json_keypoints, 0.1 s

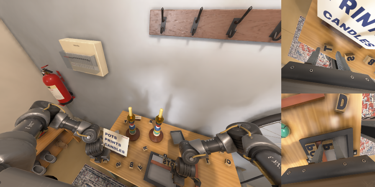R 294 -171 39, -1 0 -100, -99 16 1, 33. L 290 303 54, 0 0 -100, 15 -99 0, 52. Base. Camera 133 17 822, 75 15 -65, 19 -98 0
{"right": {"points": [294.9, -172.0, 159.3, 319.8, -175.8, 39.1, 267.8, -167.2, 39.6]}, "left": {"points": [290.0, 303.2, 174.4, 295.4, 267.2, 54.6, 285.0, 338.1, 54.3]}, "base": [0.0, 0.0, 0.000]}

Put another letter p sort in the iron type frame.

{"right": {"points": [294.8, -172.0, 158.5, 303.5, -173.1, 38.4, 283.8, -169.8, 38.6]}, "left": {"points": [290.0, 303.2, 174.5, 295.4, 267.1, 54.6, 285.0, 338.1, 54.3]}}
